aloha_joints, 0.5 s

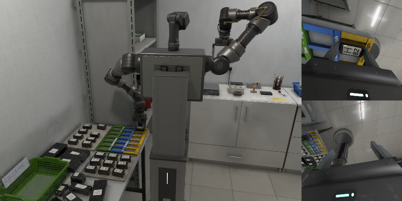R joints -16 137 55 132 -73 50 170, 339 -307 1389, 0 0 -100, 0 -100 0, 110. L joints 59 37 -115 98 -48 -30 -37, 363 274 790, 0 0 -100, -5 -100 0, 71. Torso joints 905. Base. Camera -1336 -99 1729, 91 15 -37, 16 -99 -1
[1.038, 0.646, -2.016, 1.716, -0.843, -0.519, -0.648, 0.65, -0.287, 2.384, 0.960, 2.302, -1.278, 0.880, 2.963, 1.00, 0.905, 0.000, 0.000, 0.000]

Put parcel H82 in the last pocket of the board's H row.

[1.032, 0.641, -2.016, 1.703, -0.835, -0.518, -0.657, 0.79, -0.287, 2.384, 0.961, 2.302, -1.278, 0.880, 2.963, 1.00, 0.905, 0.000, 0.000, 0.000]
